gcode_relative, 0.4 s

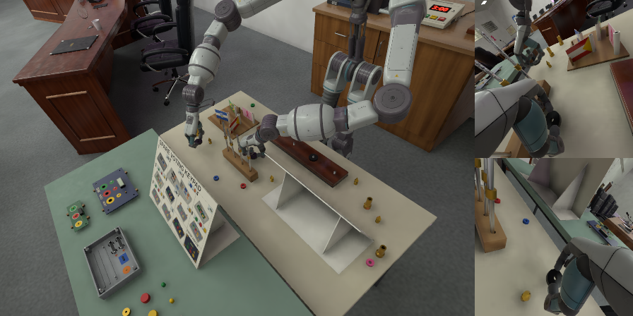R 836 -231 47, -4 -4 -100, 85 52 -5, 19, tips 24 30 134, 26 83 135, 9 55 80. L 675 33 27, -2 4 -100, -55 84 5, 20, tips 25 -30 134, 26 -85 136, 9 -55 82. Base. Camera 1160 815 1017, -31 -61 -73, -80 58 -14

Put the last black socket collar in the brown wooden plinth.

T1 G91 G1 X-82.3 Y30.4 Z32.6 A0.2 B-0.8 C2.6 S3.4
T2 G91 G1 X-44.4 Y82.5 Z22.0 A-0.8 B0.1 C6.6 S4.8
T2 M100 (thumb) 0.0 -3.9 -1.5
T2 M100 (index) 0.3 3.5 -2.3
T2 M100 (middle) 0.0 0.1 -2.4
